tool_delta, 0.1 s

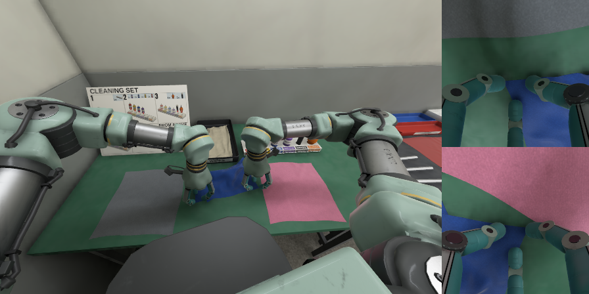R 132 490 314, 12 99 -7, 2 -8 -100, 28, tips 0 -22 147, 19 11 147, -19 11 146. L -84 489 262, -8 99 -11, -42 7 90, 28, tips 0 22 147, 19 -11 147, -19 -11 147. Base. Head -17 43. Camera 507, 0 69 73, 100 0 0

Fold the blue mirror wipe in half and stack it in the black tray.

R500500503500500500499t500499500i501500500m500500500 L500501503500500500501t500500500i500499500m500500500 B500500500 E500500
